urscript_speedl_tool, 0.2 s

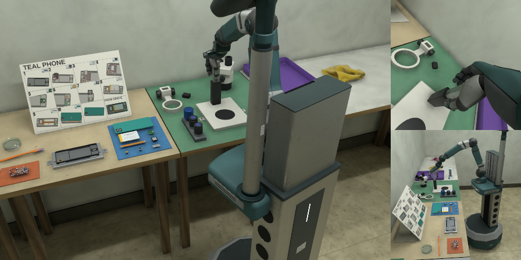R 65 779 1597, 6 100 -3, -34 5 94, 49, tips 15 16 124, 21 79 125, 4 80 125. Base. Camera 947, -1 56 83, 100 2 0

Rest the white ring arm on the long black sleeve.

speedl(in_tool([0.184, 0.017, -0.061, -0.02, 0.20, -0.06]), a=5)
rq_move(103)
set_thumb([0.000, 0.000, 0.000])
set_index([0.000, 0.000, 0.000])
set_middle([0.000, 0.000, 0.000])
set_base([0.000, 0.000, 0.00])
